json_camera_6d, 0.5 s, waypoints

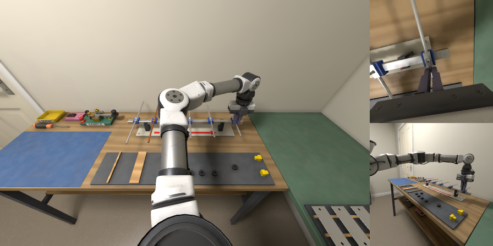R 272 -6 709, 1 74 67, 100 -1 -1, 6. Base. Head 0 42. Camera 1368, 0 -74 -67
{"arm": {"position": [0.272, -0.006, 0.709], "rotation": [-0.001, -0.670, 0.742, 1.000, -0.008, -0.006], "gripper": 0.006}, "base": [0.000, 0.000, 0.000], "head": [0.002, 0.731]}

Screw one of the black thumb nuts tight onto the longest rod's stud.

{"arm": {"position": [0.271, -0.013, 0.703], "rotation": [-0.001, -0.664, 0.748, 1.000, -0.008, -0.006], "gripper": 0.021}, "base": [0.000, 0.000, 0.000], "head": [0.002, 0.731]}
